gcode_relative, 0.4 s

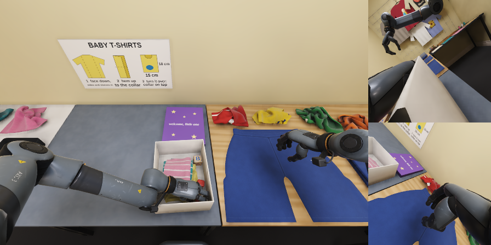R 427 -372 244, 0 -1 -100, 97 26 0, 30, tips 17 24 123, 26 70 125, 6 70 124, -15 70 121. L 320 -55 42, -5 -42 -90, 7 90 -43, 40, tips 17 -18 124, 26 -74 125, 6 -75 125, -13 -40 66. Base. Head 0 49. Camera 128 0 748, 66 0 -75, 0 -100 0

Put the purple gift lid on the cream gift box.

T2 G91 G1 X0.4 Y1.2 Z29.1 A0.0 B0.0 C0.0 S40.1
